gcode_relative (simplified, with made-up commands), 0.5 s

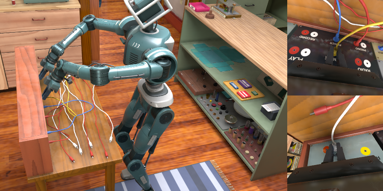R 596 -301 931, 57 -1 -82, 1 100 -1, 11. L 597 -3 991, 57 0 -82, 1 100 1, 11. Base. Camera 618 1392 1979, -32 -75 -58, -94 34 7

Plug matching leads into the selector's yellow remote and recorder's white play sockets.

T1 G91 G1 X0.9 Y0.0 Z-0.1 A0.0 B0.2 C0.0 S0.1
T2 G91 G1 X1.2 Y0.0 Z-0.2 A0.0 B-0.2 C0.0 S0.0
